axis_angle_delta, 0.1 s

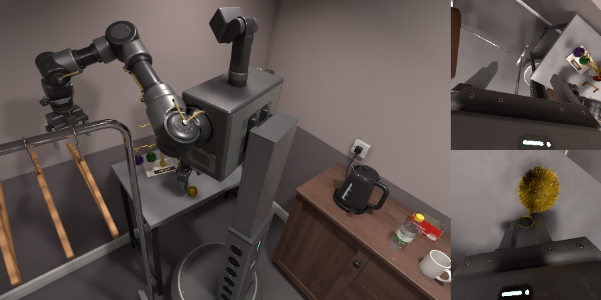R 307 -39 16, -3 7 -100, -38 92 7, 35. L 536 337 411, 0 0 -100, 0 -100 0, 110. Base. Camera -358 712 1038, 40 -69 -60, -82 -57 10

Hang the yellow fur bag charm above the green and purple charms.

right position: 0.0 0.0 0.1; gripper: 3.2
left position: 0.0 0.0 0.0
base: 0.0 0.0 0.0
